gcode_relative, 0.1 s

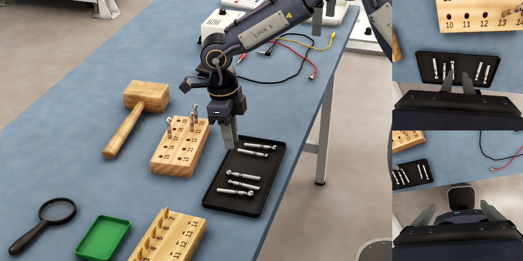R 375 38 291, 0 0 -100, 0 -100 0, 110. L 498 330 95, -14 2 -99, 8 -100 -3, 22. Camera 60 1336 872, 38 -73 -56, -90 -44 -5

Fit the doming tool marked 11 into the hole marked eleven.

T2 G91 G1 X-6.6 Y9.2 Z-3.2 A-0.5 B4.3 C-0.3 S22.0
